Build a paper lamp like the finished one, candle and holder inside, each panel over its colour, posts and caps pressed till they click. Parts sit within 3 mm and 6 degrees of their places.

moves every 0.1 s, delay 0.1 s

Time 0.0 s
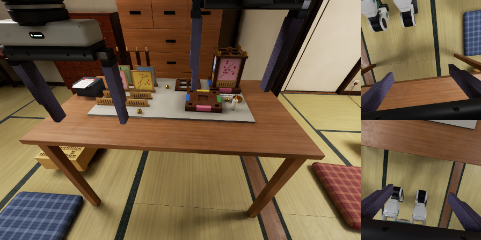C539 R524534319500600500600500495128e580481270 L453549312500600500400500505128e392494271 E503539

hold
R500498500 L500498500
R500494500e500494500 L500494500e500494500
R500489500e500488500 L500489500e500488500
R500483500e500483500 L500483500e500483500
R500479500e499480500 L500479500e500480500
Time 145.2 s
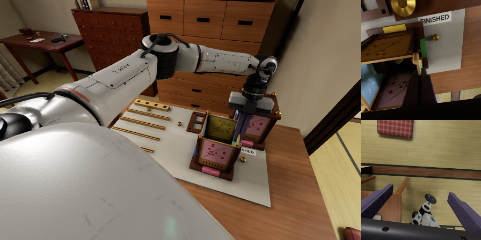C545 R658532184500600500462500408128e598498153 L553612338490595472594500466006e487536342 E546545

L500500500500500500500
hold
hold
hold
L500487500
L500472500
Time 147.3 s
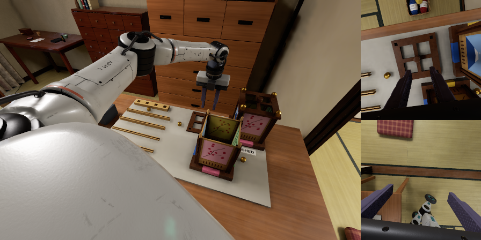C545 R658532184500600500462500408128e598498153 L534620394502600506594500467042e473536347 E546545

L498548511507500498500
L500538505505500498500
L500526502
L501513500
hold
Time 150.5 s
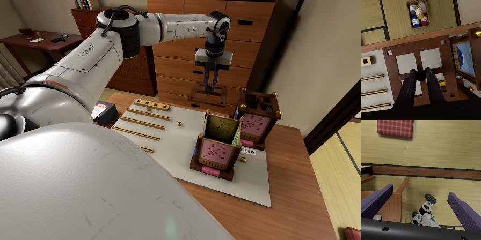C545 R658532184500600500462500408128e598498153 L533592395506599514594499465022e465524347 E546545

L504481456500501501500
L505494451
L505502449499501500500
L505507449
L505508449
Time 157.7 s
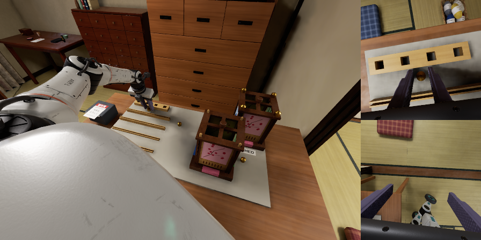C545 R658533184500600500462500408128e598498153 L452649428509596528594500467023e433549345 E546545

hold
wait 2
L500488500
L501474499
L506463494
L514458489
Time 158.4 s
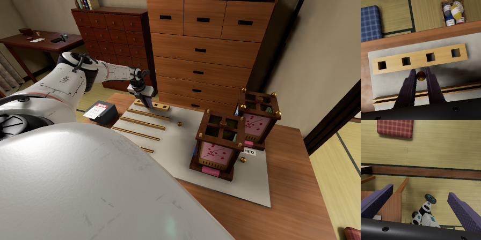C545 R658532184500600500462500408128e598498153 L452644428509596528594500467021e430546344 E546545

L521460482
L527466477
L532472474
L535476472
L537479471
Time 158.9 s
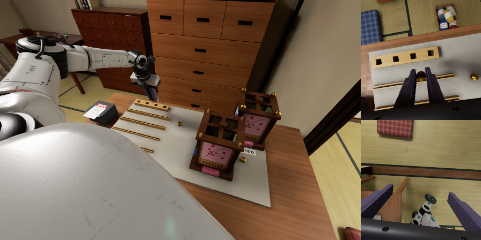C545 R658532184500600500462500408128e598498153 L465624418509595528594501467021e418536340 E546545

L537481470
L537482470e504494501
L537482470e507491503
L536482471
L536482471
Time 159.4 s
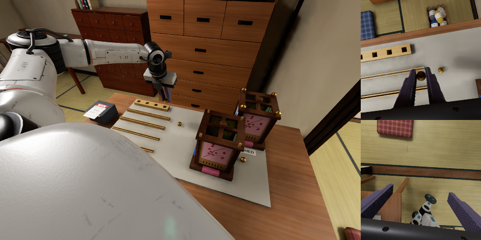C545 R658532184500600500462500408128e598498153 L485613402509595529594500467021e419533340 E546545

L537481470
L537481470
L537482470
L537482470e523486507
L536481471
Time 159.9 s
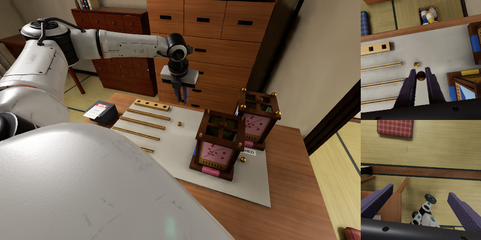C545 R658532184500600500462500408128e598498153 L505602385509595528594500467021e428529344 E546545

L536481471
L536482470
L535483472
L526492480
L515501488
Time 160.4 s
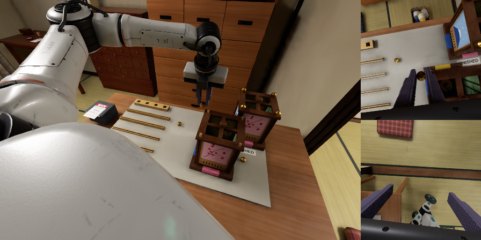C545 R658532184500600500462500408128e598498153 L525592369509595528594501467021e444521347 E546545

L506503495
hold
L500500500
hold
hold
L500502500
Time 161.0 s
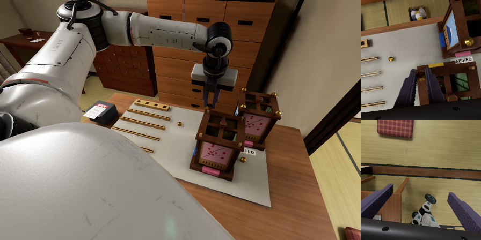C545 R658532184500600500462500408128e598498153 L529592366509596528594500467021e448521347 E546545

L500504500
L500506500
L500506500
L499507500
L499509500
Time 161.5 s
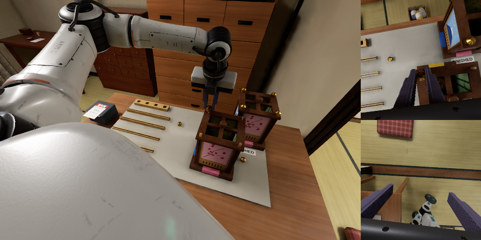C545 R658532184500600500462500408128e598498153 L529595366509596528594500467021e448522347 E546545

L500511501e500500500
L501509502
L500511501500500500500
L500514502
L500515502
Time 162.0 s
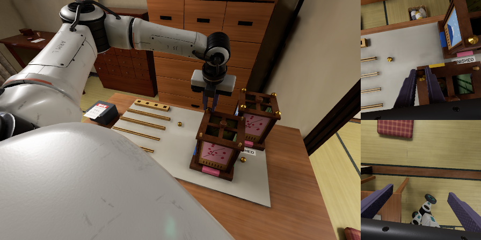C545 R658532184500600500462500408128e598498153 L529597367510595529594500467021e448522348 E546545

hold
hold
L500504500
L499499499
L500498499
L500498499
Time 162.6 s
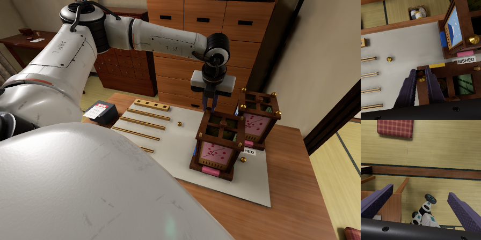C545 R658532184500600500462500408128e598498153 L529598366510595528594500467021e448522347 E546545

hold
hold
L500491500
L500484500
L500488500
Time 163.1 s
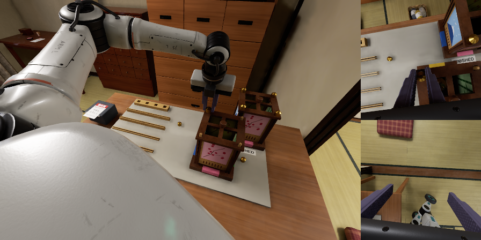C545 R658532184500600500462500408128e598498153 L529596366510595528594500467021e448522347 E546545

hold
hold
L501503501
L501506501
L500510500
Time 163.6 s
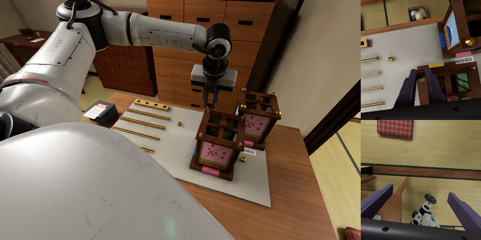C545 R658532184500600500462500408128e598498153 L529593366510596528594500467021e448521347 E546545

L500511500
L500509500
L501505500
L501502500
hold
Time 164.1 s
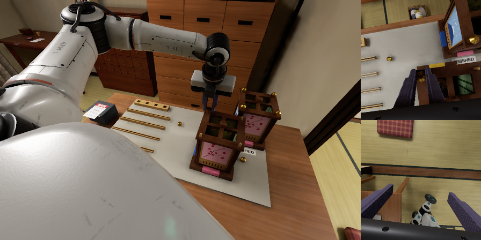C545 R658532184500600500462500408128e598498153 L529598366510596528594500467021e448522347 E546545

hold
L500501500500500499514
hold
hold
L501500500
hold
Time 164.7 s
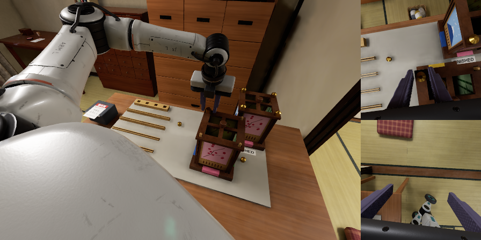C545 R658532184500600500462500408128e598498153 L529598366510595528594500467035e448523347 E546545

hold
L499498500497500501500
L499496499492500503500
L499493498489500504500
L499492497487500505500
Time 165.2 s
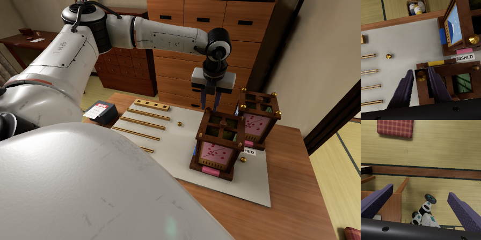C545 R658532184500600500462500408128e598498153 L529597366507598521594500467035e449522347 E546545

L499492497487500505500
L499492497488500504500
L499494497491500503500
hold
hold
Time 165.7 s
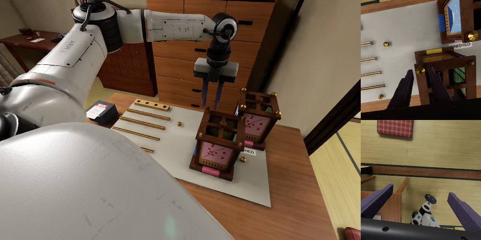C545 R658532184500600500462500408128e598498153 L528593364500600500594500467035e455522347 E546545

hold
L500500500500500500465
hold
hold
hold
hold
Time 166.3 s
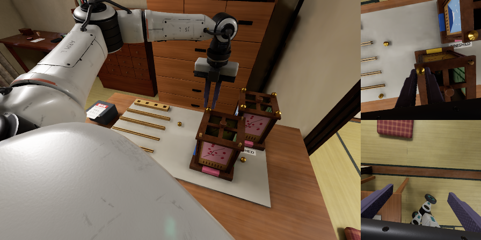C545 R658532184500600500462500408128e598498153 L528593364500600500594500467007e455522347 E546545

hold
L500503500
L500508500
L500512500
L499514500
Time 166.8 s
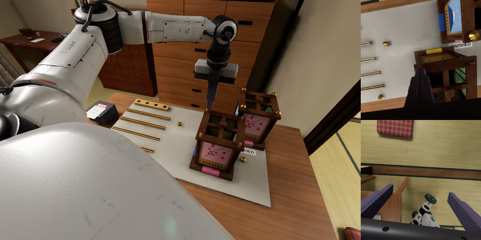C545 R658532184500600500462500408128e598498153 L529594364501600500594500467000e455522348 E546545

L499517501
hold
hold
hold
L500510500e501500500
L500505500e499496499
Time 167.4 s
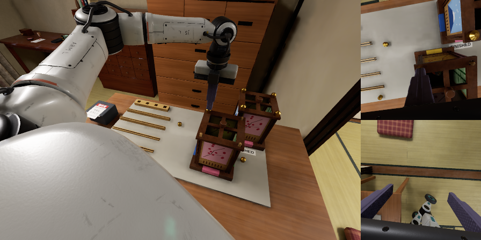C545 R658532184500600500462500408128e598498153 L529594365501600501594500467000e455523348 E546545

L500499501e499496499
L500495500500500500536e500499500
Le499499500
L500498500
hold
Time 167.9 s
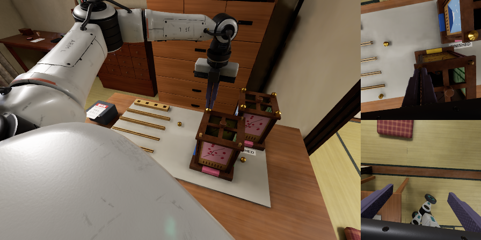C545 R658532184500600500462500408128e598498153 L528593364500600500595500467014e455521347 E546545

hold
hold
L500501500
L500509500
L500517500500500500464
L500513500
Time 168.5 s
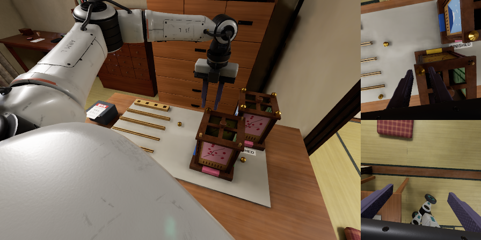C545 R658532184500600500462500408128e598498153 L528594364500600500595500467036e455522348 E546545

L500505500
hold
hold
hold
hold
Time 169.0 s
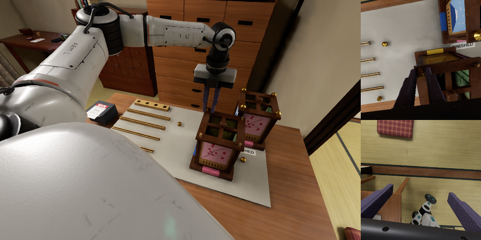C545 R658532184500600500462500408128e598498153 L528598364500600500595500467021e455523348 E546545

hold
L501499500
L501497500
hold
hold
hold
L501497500500500500514
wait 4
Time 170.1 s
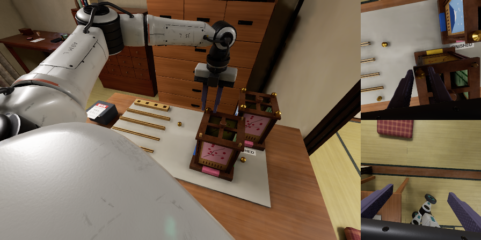C545 R658532184500600500462500408128e598498153 L529597364500600500594500467035e455523348 E546545

hold
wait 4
L499500500
hold
L499500500
hold
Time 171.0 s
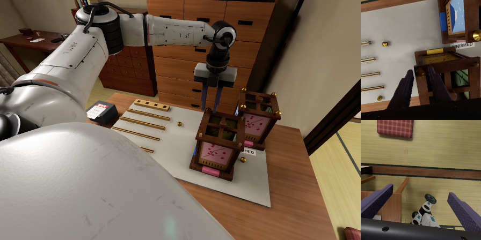C545 R658532184500600500462500408128e598498153 L528597364500600500595500467035e455523348 E546545

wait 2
L500488500
L498478502
L488479512
L477489523
L472505530
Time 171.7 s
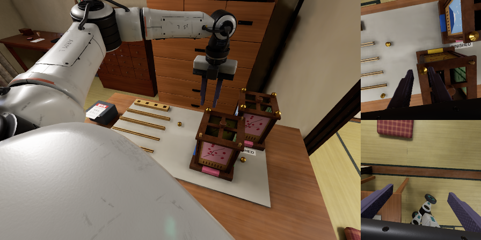C545 R658533184500600500462500408128e598498153 L526590367500600500594500467035e453521347 E546545

L470519532
L470526532
L471527531
L473531528e491509500
L476535525
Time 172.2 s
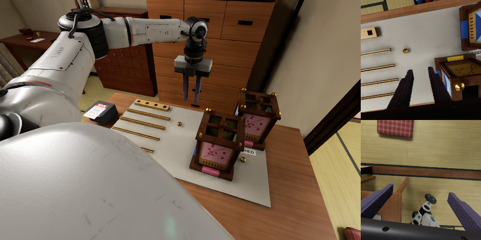C545 R658532184500600500462500408128e598498153 L510599383500600500594500467035e444527348 E546545

L480539522
L483543518
L489546513
L494548508
L497548504
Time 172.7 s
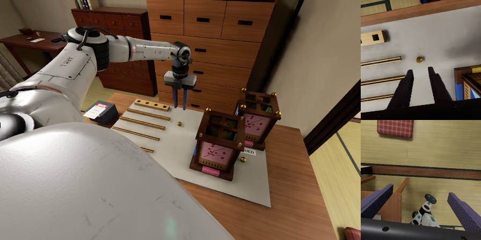C545 R658532184500600500462500408128e598498153 L500622394500600500595500467035e444535348 E546545

L499546501
L500536500
L500524500
L501511500
hold
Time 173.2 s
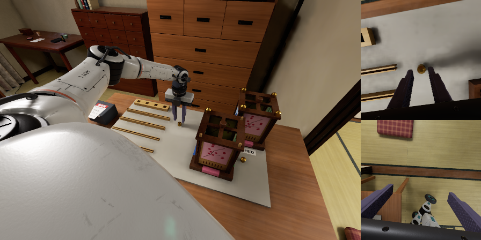C545 R658532184500600500462500408128e598498153 L499643395500600500595500467035e450544348 E546545

hold
hold
hold
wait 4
L500505500
L500511500
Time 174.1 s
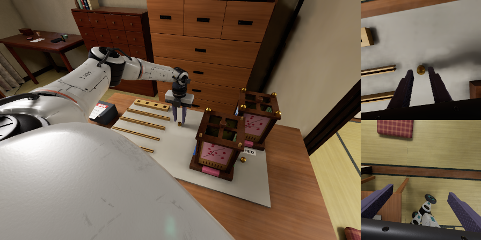C545 R658532184500600500462500408128e598498153 L499644396500600500595500467035e450545348 E546545

L501513500
L501511499500500500465
L500507499
L500503500
L500501501
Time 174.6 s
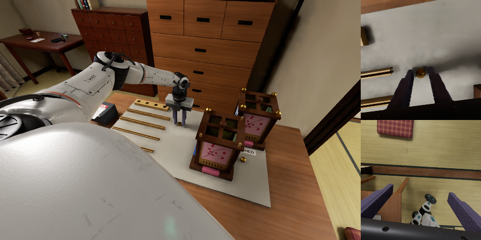C545 R658532184500600500462500408128e598498153 L499650395500600500595500467035e452548348 E546545

hold
hold
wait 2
L500487500
L500472500
L500458499e487475501
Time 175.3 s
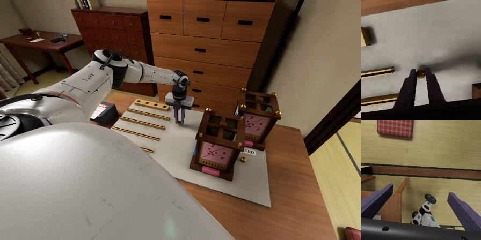C545 R658532184500600500462500408128e598498153 L499646395500600501595500467021e451546348 E546545

L500449499e485475500
L500446499e486478500
L501447499e491480499
L507448495e494480498
L514450490e501480499
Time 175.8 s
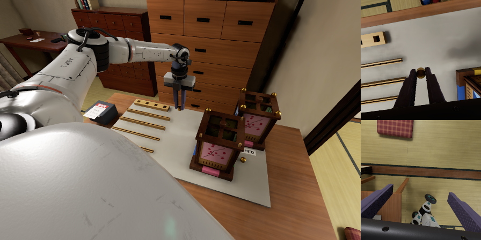C545 R658532184500600500462500408128e598498153 L500618395500600501595500467021e443534348 E546545

L522456485
L530464479
L537472475
L541479472
L542485471
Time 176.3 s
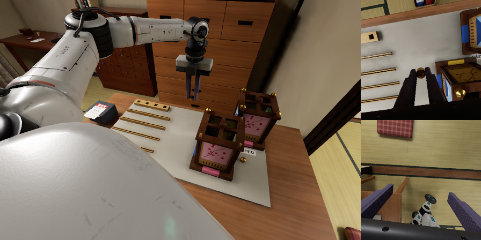C545 R658533184500600500462500408128e598498153 L515597384500600501595500467021e448525348 E546545

L543488471
L544489470
L544490470
L544490470e535492493
L543490470e537492491
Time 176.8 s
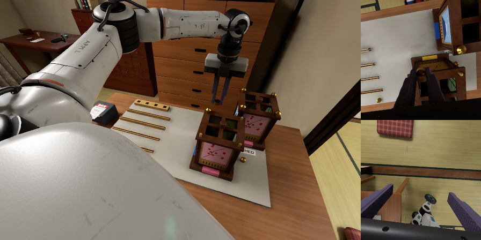C545 R658533184500600500462500408128e598498153 L539591368500600500595500467021e465522347 E546545

L544493470500500499500e537494489
L541498472
L528508481
L513515492
L504511498
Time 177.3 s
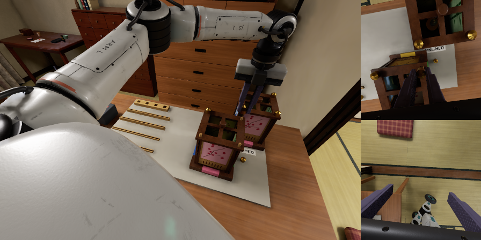C545 R658533184500600500462500408128e598498153 L558591354500600500595500467021e484520341 E546545

hold
L500500500
hold
hold
hold
L499502500
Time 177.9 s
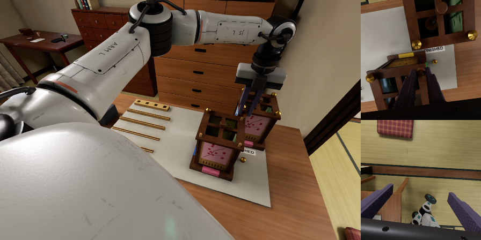C545 R658532184500600500462500408128e598498153 L559592354501600500595500467021e485521341 E546545

L499505500
L499506500
L499506500
L499508500
L500510500500500501500
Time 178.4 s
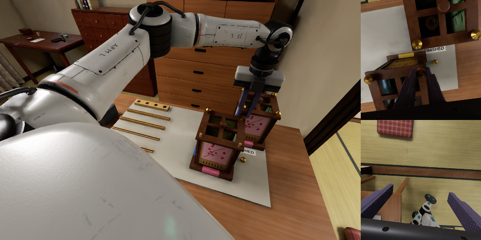C545 R658532184500600500462500408128e598498153 L559595354501600500595500467021e484522342 E546545

L500508500
L500505500
hold
hold
hold
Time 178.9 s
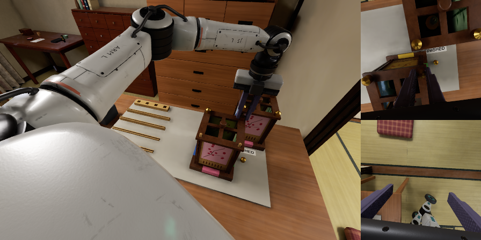C545 R658533184500600500462500408128e598498153 L559597354500600500595500467021e485523342 E546545

L499502500499500500514
L499499500
L500492500500500500500
L500484500
L500487499
hold
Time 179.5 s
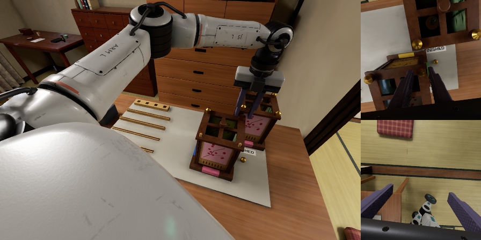C545 R658532184500600500462500408128e598498153 L559594354500600500595500467035e485522341 E546545

hold
L500500500500500500465
L500500500
hold
hold
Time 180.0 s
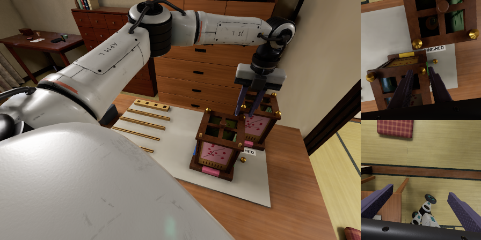C545 R658532184500600500462500408128e598498153 L559593354500600500595500467034e485521341 E546545

hold
hold
L500501500
L500505500
L500510500
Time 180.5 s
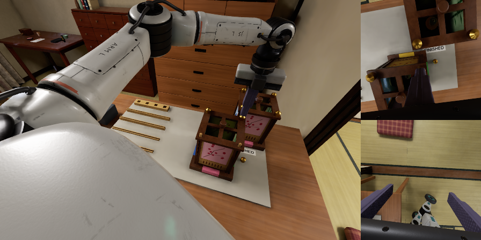C545 R658532184500600500462500408128e598498153 L559593354500600500595500467000e485521341 E546545

L500513500
L499516500
L499517501
hold
hold
L499510500
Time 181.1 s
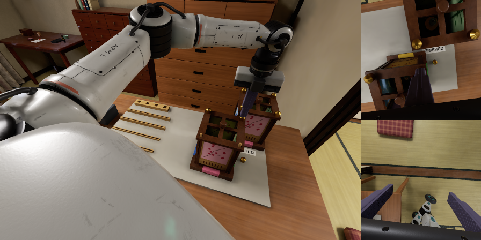C545 R658533184500600500462500408128e599499153 L559595354501600501595499468000e485522342 E546545

L499505500
L499500500
L500495500500500501536
L500495500500500500500
L500497500
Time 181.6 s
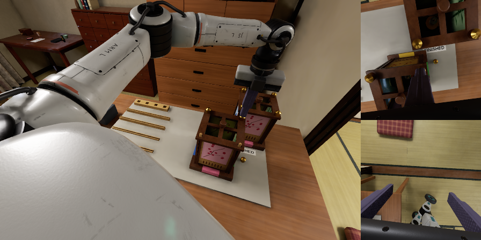C545 R658532184500600500462500408128e598498153 L559594354500600500595501468000e485522341 E546545

hold
hold
hold
L500501500
L500509500
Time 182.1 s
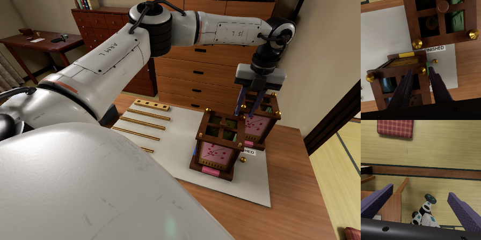C545 R658532184500600500462500408128e598498153 L559593354500600500595500467036e484521341 E546545

L500517500500500500464
L500514500
hold
L500501500
hold
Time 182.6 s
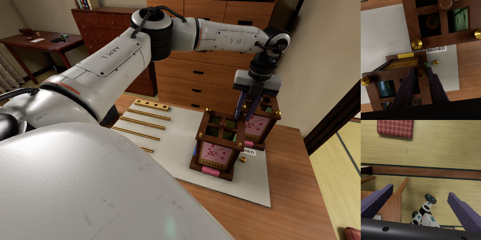C545 R658532184500600500462500408128e598498153 L559598354500600500595500467021e485524342 E546545

hold
hold
hold
L500499500
L500497500
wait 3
L499497500500500500514
hold
hold
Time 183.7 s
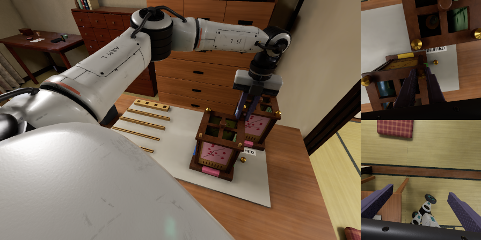C545 R658532184500600500462500408128e598498153 L559598354500600500595500467021e484524342 E546545

hold
hold
L500500500
hold
hold
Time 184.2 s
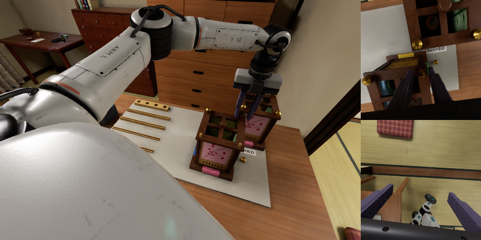C545 R658533184500600500462500408128e598498153 L559597354500600500595500467035e485523342 E546545

hold
L499487500
L497473499
L485466498
L470469495
